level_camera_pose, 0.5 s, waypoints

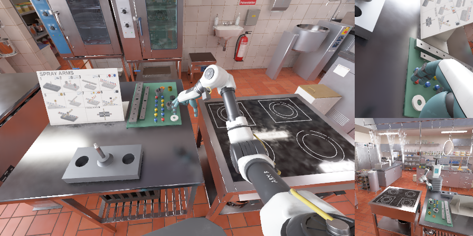R 37 465 521, 0 100 -1, -97 0 24, 86, tips 15 -5 124, 24 94 126, 6 98 125, -10 40 67, -21 39 60. Base. Head -17 44. Camera 622, 0 69 72, 100 0 0
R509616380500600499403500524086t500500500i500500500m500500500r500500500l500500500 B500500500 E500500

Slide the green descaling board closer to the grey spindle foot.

R500619387500600500407500538044t500523500i500478500m500477500l500500499
